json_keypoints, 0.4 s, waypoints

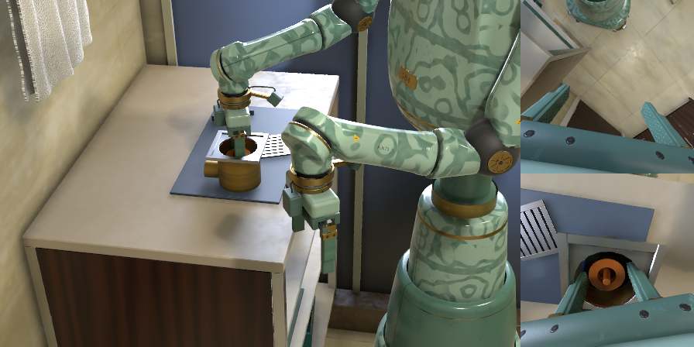R 359 -312 77, 0 0 -100, 22 98 0, 59. L 386 142 164, 0 0 -100, 0 100 0, 110. Base. Camera 837 1184 1048, -28 -79 -55, -93 36 -4
{"right": {"points": [359.2, -311.8, 197.4, 350.6, -350.9, 77.6, 367.7, -273.7, 77.2]}, "left": {"points": [386.5, 142.4, 283.9, 386.5, 207.4, 163.9, 386.5, 77.4, 163.9]}, "base": [0.0, 0.0, 0.000]}

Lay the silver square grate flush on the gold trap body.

{"right": {"points": [358.8, -312.3, 207.4, 351.0, -348.6, 87.4, 367.3, -276.0, 87.4]}, "left": {"points": [386.6, 142.5, 283.4, 386.6, 207.5, 163.4, 386.6, 77.5, 163.4]}, "base": [0.0, -0.1, -0.001]}
